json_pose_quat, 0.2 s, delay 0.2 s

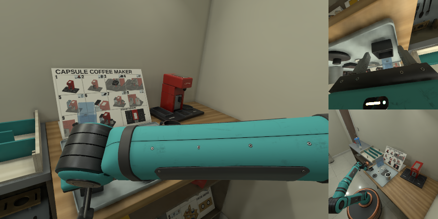R 392 115 903, 59 -18 -79, 29 96 0, 78. Camera 28 239 1250, 66 -67 -34, -68 -73 9
{"arm": {"position": [0.392, 0.115, 0.903], "rotation": [0.320, 0.139, 0.936, -0.046], "gripper": 0.078}}

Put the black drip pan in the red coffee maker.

{"arm": {"position": [0.397, 0.114, 0.896], "rotation": [0.321, 0.138, 0.936, -0.046]}}
